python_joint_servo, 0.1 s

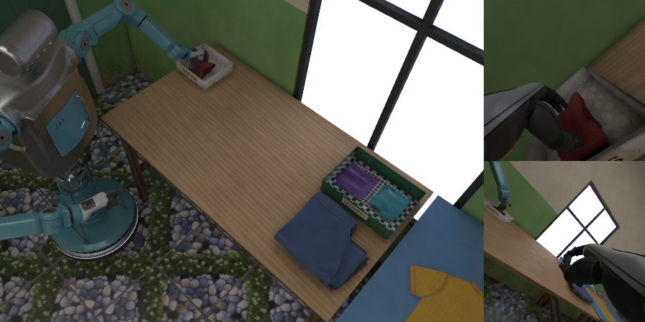R joints 23 80 -35 121 125 -16 -57, 445 -230 213, 34 42 -84, 52 65 55, 0, tips 33 78 94, 29 110 122, 6 40 64. L joints 19 85 -51 85 25 -52 111, 366 696 48, 6 18 -98, -33 -93 -19, 62, tips 15 -8 124, 21 -86 126, 4 -85 125. Torso joints 322. Base. Camera 1068 -790 1538, -17 55 -82, 94 34 3
right.servo_j([0.393, 1.389, -0.615, 2.115, 2.176, -0.281, -0.998])
right.gripper.move(0.000)
right.move_thumb(0.033, 0.078, 0.094)
right.move_index(0.029, 0.110, 0.122)
right.move_middle(0.006, 0.040, 0.064)
left.servo_j([0.333, 1.479, -0.895, 1.491, 0.429, -0.900, 1.944])
left.gripper.move(0.062)
left.move_thumb(0.015, -0.008, 0.124)
left.move_index(0.021, -0.086, 0.126)
left.move_middle(0.004, -0.085, 0.125)
torso.move(0.322)
base.move(0.000, 0.000, 0.000)

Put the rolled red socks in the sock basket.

right.move_middle(0.006, 0.040, 0.063)
left.servo_j([0.330, 1.455, -0.896, 1.464, 0.411, -0.892, 1.949])
left.gripper.move(0.061)
left.move_index(0.021, -0.085, 0.126)
